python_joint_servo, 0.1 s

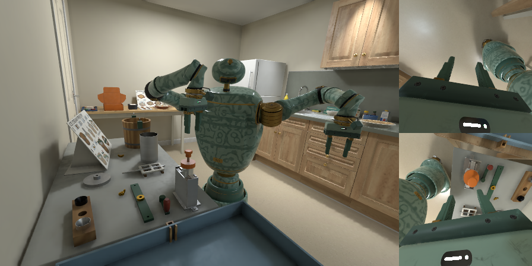R joints 119 6 -78 83 -126 133 128, 480 21 1059, 1 -1 -100, 99 -12 1, 52. L joints 81 144 -66 131 143 -104 27, 166 525 984, 0 1 -100, 9 -100 -1, 50. Torso joints 222. Base. Camera 1072 386 1232, -84 -47 -26, -50 86 5
right.servo_j([2.069, 0.106, -1.361, 1.450, -2.197, 2.322, 2.236])
right.gripper.move(0.052)
left.servo_j([1.407, 2.520, -1.144, 2.285, 2.492, -1.810, 0.479])
left.gripper.move(0.050)
torso.move(0.222)
base.move(0.000, 0.000, 0.000)

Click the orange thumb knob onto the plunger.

finish()
